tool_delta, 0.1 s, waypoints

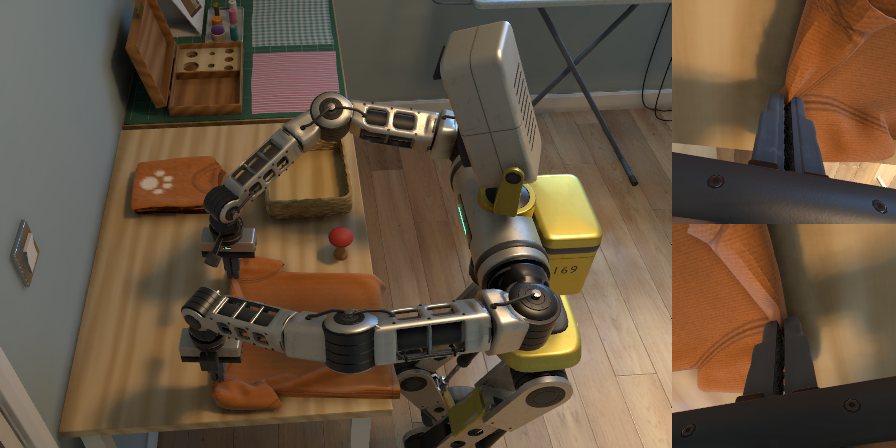R -224 1226 1036, 0 100 0, -100 0 2, 4. L -229 1226 777, 0 100 0, 100 0 -2, 3. Base. Camera 1271, 0 72 69, 100 0 0

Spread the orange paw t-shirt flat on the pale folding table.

R500508510500499499496 L500492510500500500497 B500500500
